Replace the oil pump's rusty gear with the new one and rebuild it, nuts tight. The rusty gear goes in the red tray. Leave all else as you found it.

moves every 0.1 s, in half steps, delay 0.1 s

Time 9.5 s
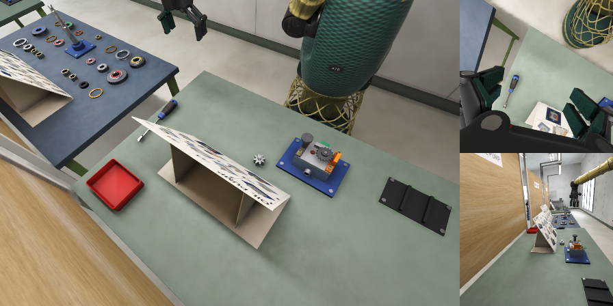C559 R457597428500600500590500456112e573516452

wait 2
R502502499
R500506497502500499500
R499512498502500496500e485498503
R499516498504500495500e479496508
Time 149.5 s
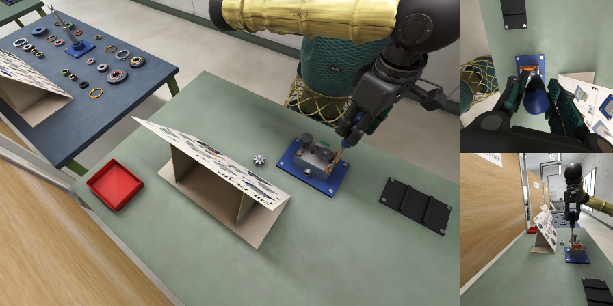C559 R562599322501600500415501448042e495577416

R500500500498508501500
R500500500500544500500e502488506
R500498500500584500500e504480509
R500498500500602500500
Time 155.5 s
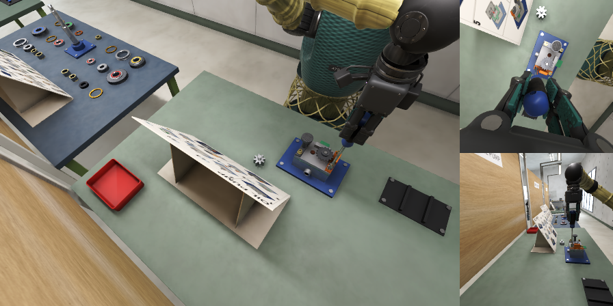C559 R562599323501600500546500589031e505554428

R500500500498392501500e477538482
R500500500500394500500
R502500499500394500500e483538483
R502500499500394500500
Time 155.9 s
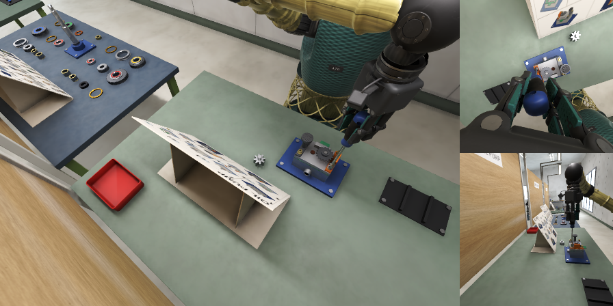C559 R562599323500600500466500594031e500562424

R502500499500394500500e487534485
R500500500499394498500
R501500502499394498500e487534485
R501500502500394500500
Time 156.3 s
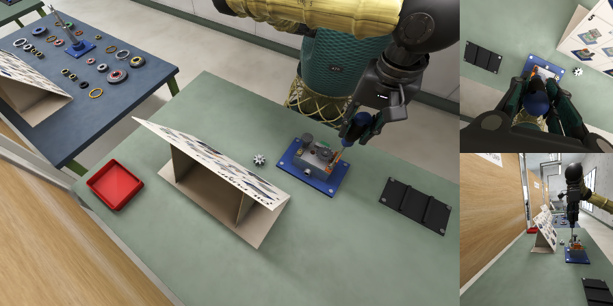C559 R562599322500600500409500541031e497569420

R502500499500394500500e491534484
R500498500500394500500
R500500500500418500500e493526487
R500500500500462500500
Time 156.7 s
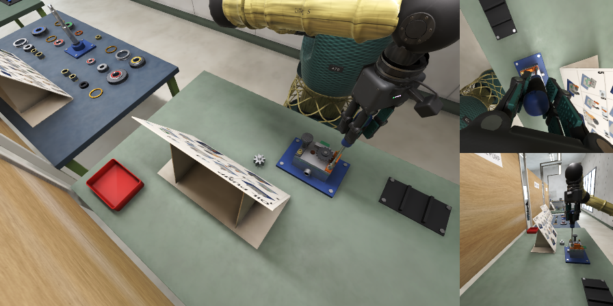C559 R562599323500600500407500463031e496575417

R500500500500490500500
hold
hold
R500498500500500500511
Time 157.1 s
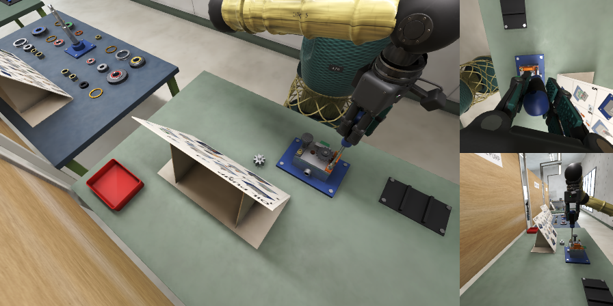C559 R562599323501600500415500448031e495577416

hold
hold
R503500500
R503498500
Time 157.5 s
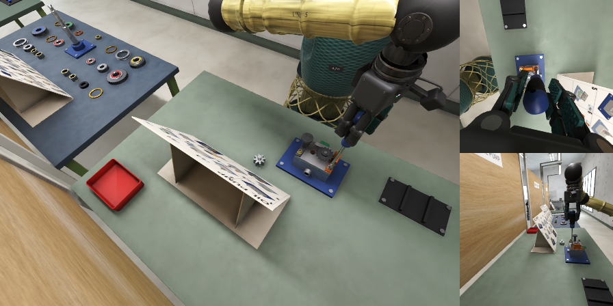C559 R562599323501600500415500448042e495577416

R501496502
R500496500500524500500
R500498500500566500500e506480508
R503498500500596500500
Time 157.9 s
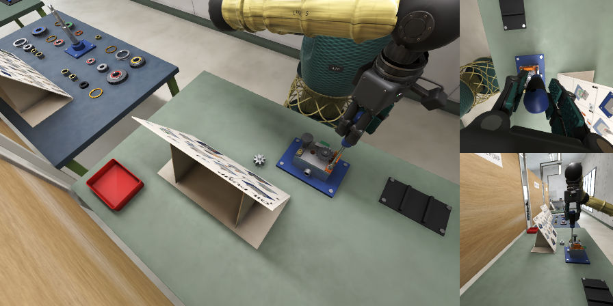C559 R562598323501600500411500454042e495576417

R502500499500604500500e508472514
R500498500500606500500
R500500500500606500500e508472514
R501498502500604500500
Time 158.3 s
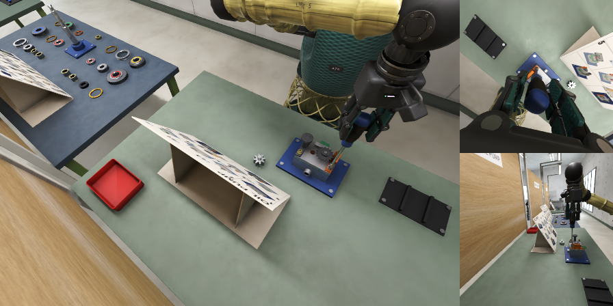C559 R562598322500600500404500527042e497570420

R501500502500604500500e510472515
R500500500500604500500
R502500499499606498500e514468517
R500498500499606498500
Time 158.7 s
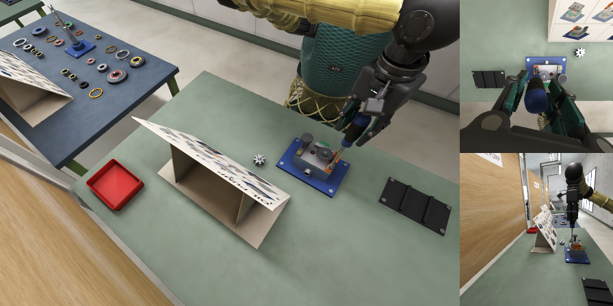C559 R562599323500600500451500587042e500563423

R500498500500608500500e517466517
R500498500500610500500
R500500500500610500500e522464516
R501500502500610500500
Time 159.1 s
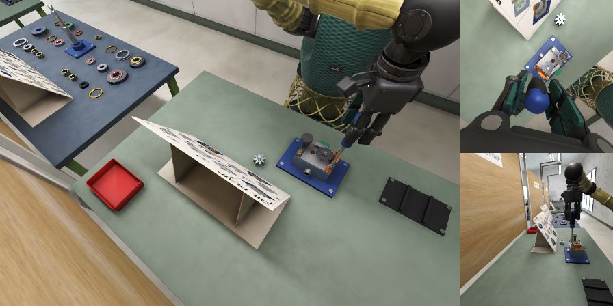C559 R562598322500600500530500595042e504555427

R501500502500610500500e527462517
R503498500500610500500
R500498500500610500500e533462518
R500500500500610500500
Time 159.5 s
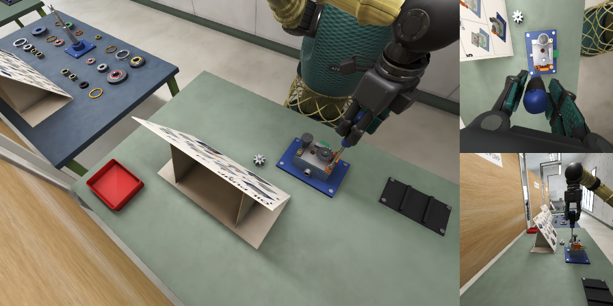C559 R562598323500600500591500542042e510547431

R500500500500610500500e537462518
R500498500500610500500
R500500500500610500500e546462519
R501500502500610500500
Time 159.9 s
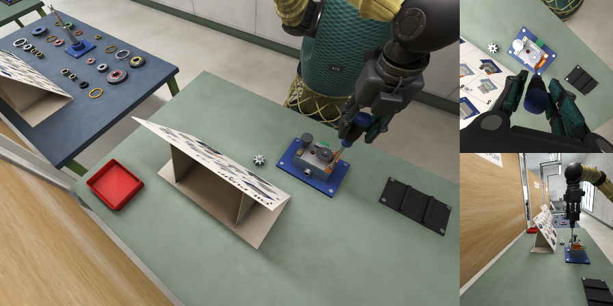C559 R562598322500600500592500461042e518538435

R503500500500610500500e553464516
R500498500500610500500
R500500500500610500500e559468514
R500500500500610500500
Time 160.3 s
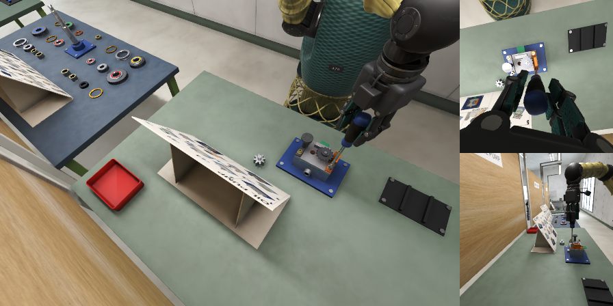C559 R562598323501600500533500406042e530530438

R500500500500610500500e567474511
R502498499501610502500
R500500500501610502500e573478506
R500500500498602501500
